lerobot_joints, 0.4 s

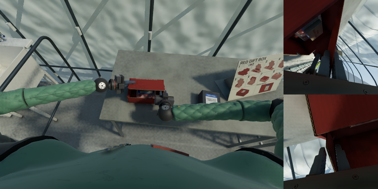R joints 45 44 -101 126 -27 -87 104, 565 -113 117, 90 -2 -44, 4 100 4, 22. L joints 37 57 -77 117 96 -7 -105, 601 87 152, 36 -87 -34, 61 -6 79, 7. Torso joints 909. Base. Head 3 60. Camera 128 5 831, 50 3 -87, 6 -100 0
{"right_j1.pos": 44.8, "right_j2.pos": 44.2, "right_j3.pos": -100.9, "right_j4.pos": 126.1, "right_j5.pos": -26.6, "right_j6.pos": -86.8, "right_j7.pos": 103.8, "right_grip.pos": 20, "left_j1.pos": 37.3, "left_j2.pos": 56.8, "left_j3.pos": -77.5, "left_j4.pos": 116.8, "left_j5.pos": 95.7, "left_j6.pos": -6.6, "left_j7.pos": -105.1, "left_grip.pos": 6, "t1.pos": 909.2, "forward.pos": 0.0, "left.pos": 0.0, "turn_left.pos": 0.0, "pan.pos": 3.2, "tilt.pos": 59.7}

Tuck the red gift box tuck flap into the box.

{"right_j1.pos": 46.4, "right_j2.pos": 52.2, "right_j3.pos": -100.4, "right_j4.pos": 135.8, "right_j5.pos": -20.4, "right_j6.pos": -83.4, "right_j7.pos": 103.1, "right_grip.pos": 0, "left_j1.pos": 37.3, "left_j2.pos": 56.7, "left_j3.pos": -77.6, "left_j4.pos": 116.8, "left_j5.pos": 95.7, "left_j6.pos": -6.7, "left_j7.pos": -105.1, "left_grip.pos": 0, "t1.pos": 909.6, "forward.pos": 0.0, "left.pos": 0.0, "turn_left.pos": 0.0, "pan.pos": 3.1, "tilt.pos": 59.6}
